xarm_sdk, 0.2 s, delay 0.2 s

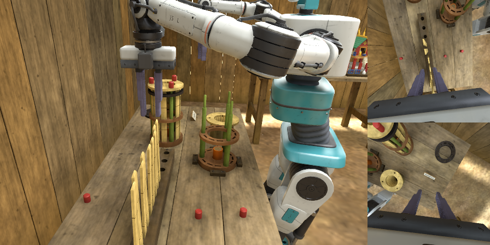R 498 -383 348, 0 0 -100, 51 -86 0, 48. L 454 416 347, 0 -1 -100, -98 -20 0, 28. Base. Camera 191 1016 608, 25 -88 -41, -96 -28 2
right.set_servo_cartesian([497.5, -382.6, 348.1, 180.0, 0.1, 30.4])
right.set_gripper_position(317)
left.set_servo_cartesian([454.2, 416.3, 346.8, 179.9, -0.4, -78.5])
left.set_gripper_position(184)
base.move(0.0, 0.0, 0.0)

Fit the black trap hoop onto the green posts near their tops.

right.set_servo_cartesian([498.1, -382.0, 347.7, 180.0, 0.1, 30.4])
left.set_servo_cartesian([454.3, 416.1, 346.8, 180.0, -0.3, -78.5])
base.move(0.0, 0.0, 4.8)
